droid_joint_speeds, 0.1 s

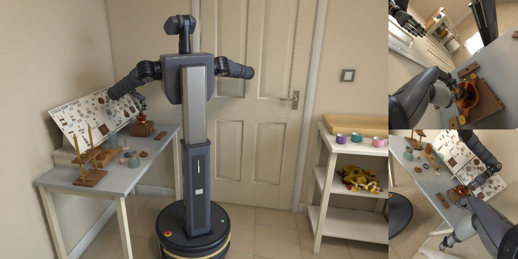R joints 61 60 -71 133 82 -58 -12, 359 -112 1048, 0 0 -100, 18 98 0, 96, tips 15 -12 123, 21 106 124, 4 106 125, -13 107 122, -28 104 102. L joints 52 37 -49 68 94 -98 -97, 522 242 957, -1 0 -100, 50 86 0, 8, tips 15 -34 124, 23 -58 125, 7 -57 125, -10 -43 56, -22 -41 51. Torso joints 805. Base. Camera -1475 399 1541, 90 -26 -36, -29 -96 -3

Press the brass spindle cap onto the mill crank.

[0.00, -0.01, 0.00, -0.02, 0.01, 0.00, -0.01, 0.00, 0.000, 0.000, 0.000, 0.000, 0.000, 0.000, 0.000, 0.000, 0.000, 0.000, 0.000, 0.000, 0.000, 0.000, 0.000, -0.01, -0.03, -0.01, -0.06, -0.02, 0.03, -0.04, 1.00, 0.000, 0.000, 0.000, 0.000, 0.000, 0.000, 0.000, 0.000, 0.000, 0.000, 0.000, 0.000, 0.000, 0.000, 0.000, 0.000, 0.000, 0.000, 0.00]
